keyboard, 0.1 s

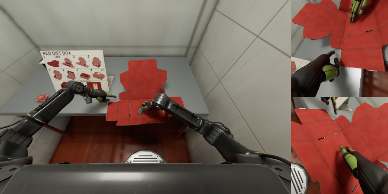R 35 590 290, 12 97 -22, -45 25 86, 30, tips 55 104 74, 26 144 96, 4 154 101, -18 144 99, -40 123 85. L -299 583 372, -12 99 -12, -72 -17 -67, 0, tips 31 -83 87, 26 -140 101, 5 -30 77, -10 -38 59, -21 -38 54. Base. Head 0 54. Camera 1406, 0 80 59, 100 0 0

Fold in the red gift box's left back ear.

R> x15 L> d12 f3 w3 middle 0 0 -1
